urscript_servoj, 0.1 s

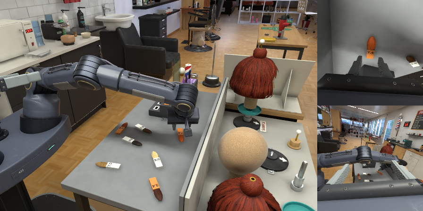R joints 40 -13 26 126 76 79 47, 342 -89 358, 29 95 -7, 93 -27 24, 110. L joints -19 79 -62 38 9 85 105, 631 291 42, -20 49 -85, -93 -36 1, 42. Torso joints 468. Base. Camera 836 -460 559, -32 82 -48, 93 36 -2
servoj([0.6924, -0.2219, 0.4591, 2.2057, 1.3228, 1.3731, 0.8244]) # right
rq_move(0) # right
servoj([-0.3305, 1.3703, -1.0736, 0.6703, 0.1579, 1.4868, 1.8327]) # left
rq_move(159) # left
set_torso([0.468])
set_base([0.000, 0.000, 0.0000])

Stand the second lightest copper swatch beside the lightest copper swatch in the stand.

servoj([-0.3196, 1.3842, -1.0702, 0.6638, 0.1616, 1.4818, 1.8442]) # left
set_base([0.000, 0.000, 0.0001])
